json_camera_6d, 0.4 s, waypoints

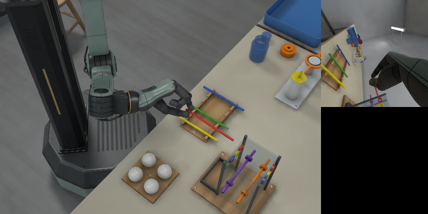R 79 9 1200, 77 53 36, 58 -81 -3, 0, tips 20 45 149, 22 68 150, 8 53 86, -13 49 76. Base. Camera 1903, -1 -60 -80
{"arm": {"position": [0.079, 0.009, 1.200], "rotation": [-0.280, -0.233, 0.931, 0.580, -0.814, -0.029], "gripper": 0.000, "thumb": [0.020, 0.045, 0.149], "index": [0.022, 0.068, 0.150], "middle": [0.008, 0.053, 0.086], "ring": [-0.013, 0.049, 0.076]}, "base": [0.000, 0.000, 0.000]}

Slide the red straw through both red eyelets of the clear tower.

{"arm": {"position": [0.081, 0.014, 1.195], "rotation": [-0.277, -0.227, 0.933, 0.577, -0.816, -0.027], "gripper": 0.000, "thumb": [0.020, 0.047, 0.148], "index": [0.021, 0.066, 0.150], "middle": [0.008, 0.052, 0.085], "ring": [-0.013, 0.049, 0.076]}, "base": [0.000, 0.000, 0.000]}
